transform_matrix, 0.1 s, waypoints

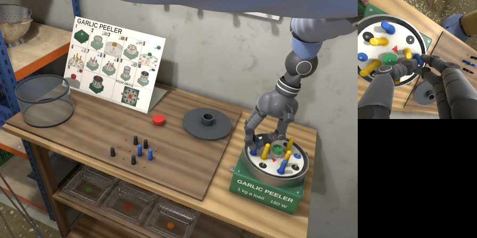R 761 -429 160, -21 8 -97, -69 70 21, 0, tips 0 -9 174, 15 15 177, -15 -2 172. Camera 114 -702 752, 57 53 -63, 72 -69 7
matrix: -0.696 -0.686 -0.212 0.761 -0.712 0.698 0.082 -0.429 0.091 0.208 -0.974 0.160; gripper: 0.000; thumb: 0.000 -0.009 0.174; index: 0.015 0.015 0.177; middle: -0.015 -0.002 0.172

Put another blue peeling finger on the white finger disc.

matrix: -0.696 -0.686 -0.211 0.759 -0.712 0.698 0.082 -0.430 0.091 0.207 -0.974 0.146; thumb: 0.000 0.026 0.150; index: 0.015 -0.020 0.159; middle: -0.015 -0.021 0.160
